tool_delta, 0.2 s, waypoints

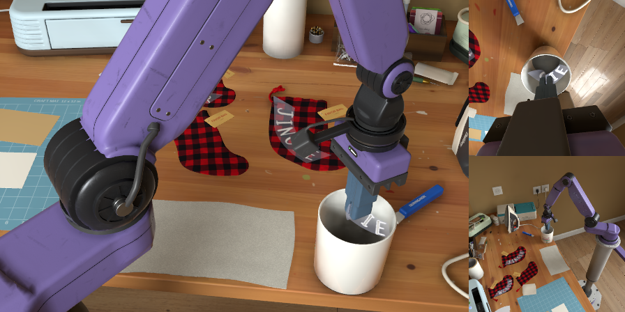R 160 591 545, 0 100 0, 42 0 -91, 2. Camera 731, -1 68 74, 100 1 0

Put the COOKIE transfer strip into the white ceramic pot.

R500500533500501500503
